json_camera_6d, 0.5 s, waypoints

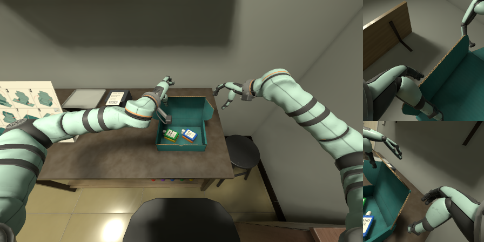R 163 -90 520, -38 53 75, -36 -84 41, 61, tips 13 3 105, 18 76 106, 3 76 105. L -51 -116 508, 20 -3 98, -24 97 8, 81, tips 13 10 103, 18 -86 105, 3 -90 105. Base. Head 0 45. Camera 564, 0 -62 -79
{"right": {"position": [0.163, -0.090, 0.520], "rotation": [-0.851, 0.113, -0.514, -0.360, -0.837, 0.412], "gripper": 0.061, "thumb": [0.013, 0.003, 0.105], "index": [0.018, 0.076, 0.106], "middle": [0.003, 0.076, 0.105]}, "left": {"position": [-0.051, -0.116, 0.508], "rotation": [0.949, 0.254, -0.188, -0.242, 0.967, 0.084], "gripper": 0.081, "thumb": [0.013, 0.010, 0.103], "index": [0.018, -0.086, 0.105], "middle": [0.003, -0.090, 0.105]}, "base": [0.000, 0.000, 0.000], "head": [0.001, 0.779]}

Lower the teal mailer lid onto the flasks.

{"right": {"position": [0.162, -0.089, 0.520], "rotation": [-0.851, 0.112, -0.514, -0.359, -0.837, 0.412], "gripper": 0.061, "thumb": [0.013, 0.003, 0.105], "index": [0.018, 0.076, 0.105], "middle": [0.003, 0.076, 0.105]}, "left": {"position": [-0.135, -0.112, 0.493], "rotation": [0.902, 0.340, -0.265, -0.390, 0.906, -0.165], "gripper": 0.081, "thumb": [0.013, 0.010, 0.104], "index": [0.018, -0.089, 0.105], "middle": [0.003, -0.090, 0.105]}, "base": [0.000, 0.000, 0.000], "head": [0.000, 0.779]}
